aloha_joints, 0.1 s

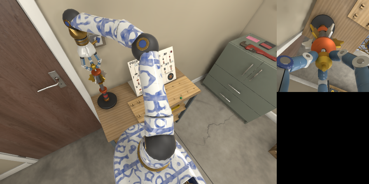R joints 25 53 75 69 -51 92 -141, 593 91 388, 1 -2 -100, -100 0 -1, 24, tips 0 -19 146, 18 11 146, -18 10 146. Torso joints 593. Base. Head -29 54. Camera 4 116 867, 51 -28 -81, -48 -88 0
[0.440, 0.920, 1.303, 1.205, -0.896, 1.600, -2.459, 0.17, 0.000, -0.019, 0.146, 0.018, 0.011, 0.146, -0.018, 0.010, 0.146, 0.593, 0.000, 0.000, 0.000, -0.499, 0.948]

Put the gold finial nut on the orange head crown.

[0.439, 0.924, 1.295, 1.209, -0.904, 1.594, -2.459, 0.06, 0.000, -0.007, 0.141, 0.004, 0.003, 0.139, -0.005, 0.002, 0.139, 0.593, 0.000, 0.000, 0.000, -0.498, 0.946]
